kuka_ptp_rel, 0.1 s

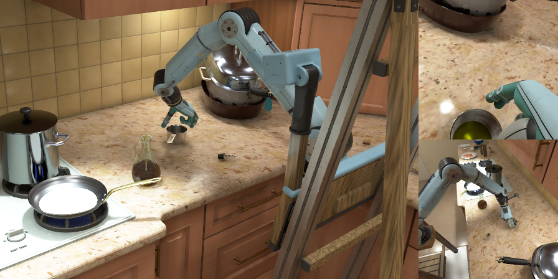R joints -12 44 0 93 133 -53 -24, 863 -44 986, 34 1 -94, -24 -97 -10, 96, tips 15 -9 124, 24 102 125, 6 102 125, -10 40 67, -22 39 60. Torso joints 701. Camera -617 1159 1810, 67 -62 -42, -66 -75 6

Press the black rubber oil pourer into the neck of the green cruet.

PTP_REL {A1 0.71, A2 0.28, A3 1.01, A4 -0.36, A5 -0.68, A6 -0.46, A7 0.33}
GRIP(95.9)
SET_torso({t1 9.5})
